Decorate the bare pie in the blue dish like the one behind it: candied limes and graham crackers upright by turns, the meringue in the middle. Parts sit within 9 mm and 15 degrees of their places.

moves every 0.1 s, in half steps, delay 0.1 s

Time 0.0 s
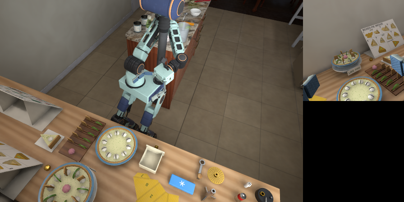C551 R497663396425517436435496576138e529629523

hold
B500501500
B499503500
B498507500
B497510500
B497514500
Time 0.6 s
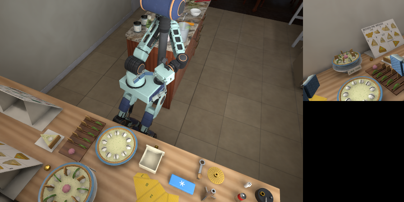C551 R498663396425517436435496576138e530629523

B496517499
B495520499
B494522500
B493525500
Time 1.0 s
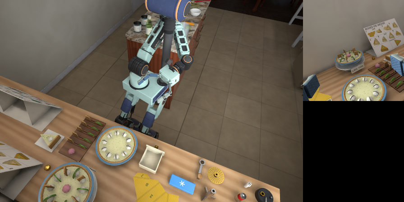C551 R505663393425517436435496576138e537629520

B493528499
B492530499
B492532499
B491534500
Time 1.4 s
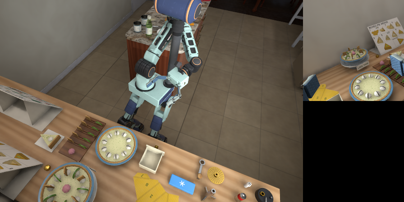C551 R516663388425517436435496576138e549629515

B491535500
B491536499
B490537499
B490538499
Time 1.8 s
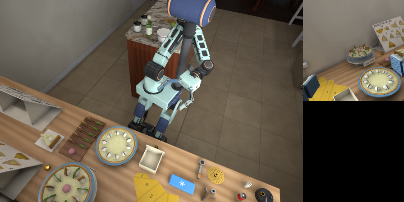C551 R531663382425517437435496576138e564629509

B490538499
B490539499
B490538499
B490538499
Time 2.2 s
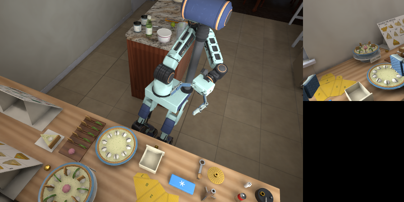C551 R547663375424517437435496576138e580629503

B491537500
B491536500
B491534499
B491532499
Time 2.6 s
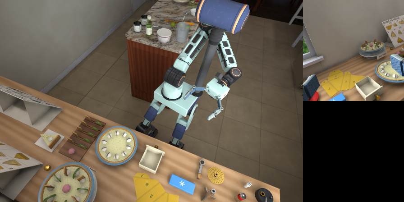C551 R563663369424517437436496576138e596629496

B492530499
B493528500
B494526500
B494523499
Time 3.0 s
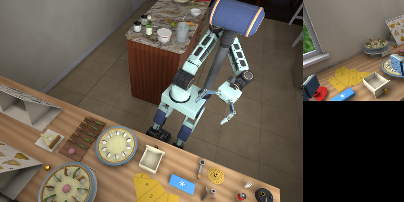C551 R576663364424517437436496576138e609629491

B494520499
B495517500
B497515500
B498511500
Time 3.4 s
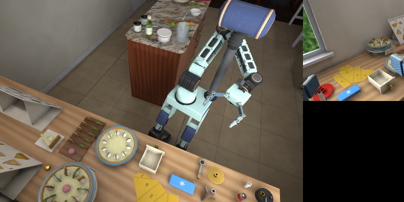C551 R584663360424517437436496577138e618629487

B498508500
B498504500
hold
hold
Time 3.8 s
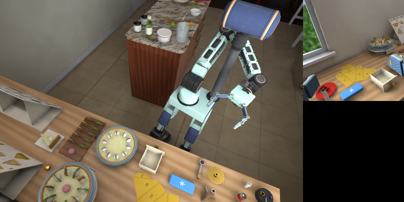C551 R588663358424517437436496577138e622629485

hold
hold
R509488504498498502460
R520474510497498505460
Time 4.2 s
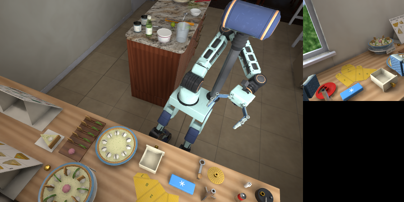C551 R588663359424517437436496577138e621629485

R533458514497496505460
R544446516495494505460
R554432518493494507460
R565424518494492509460
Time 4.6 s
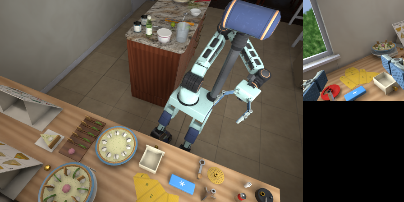C551 R594654361426513434433496574105e618630489

R568418515493492507460
R566418514493492505460
R567418509495492505467
R567416509494492503500
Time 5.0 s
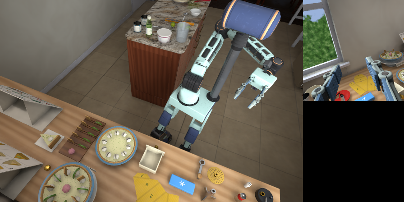C551 R609636365429506429429496571047e616630491

R562414506494492501500
R562414506494490501500
R560412505496490501500
R556410505496492499500
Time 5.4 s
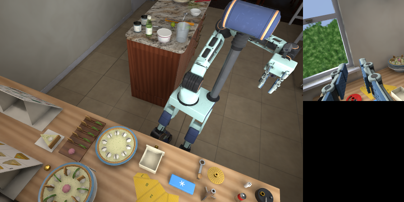C551 R623617367434503425425497566028e616627488

R551408508495490497500
R547404511497490494500
R536402515497490493500
R524400518497490493500
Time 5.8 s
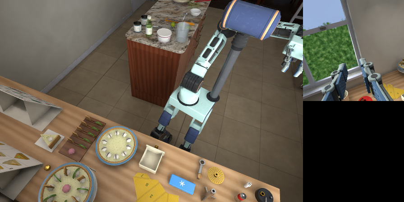C551 R635597369439504421420501561029e616623481

R505398526496490491500
R488402531498492488500
R469408539499494486500
R453418542499494484500
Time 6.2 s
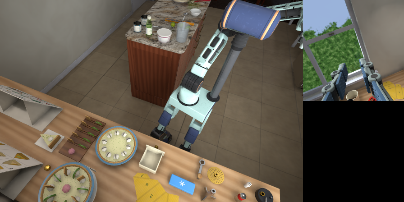C551 R637575375446508416417508555029e613617474

R437428543499496484500e463482497
R425440543499500484500
R417456543501502484500
R408472540503504483500
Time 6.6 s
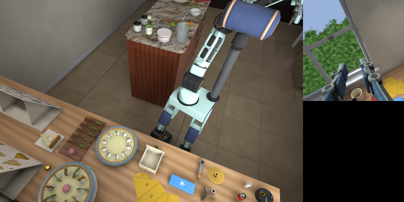C551 R623559384450515415417519552029e605612472

R399486536505506483500
R400500530505508485500
R397514526505510485500
R397524524507512484500e460510534
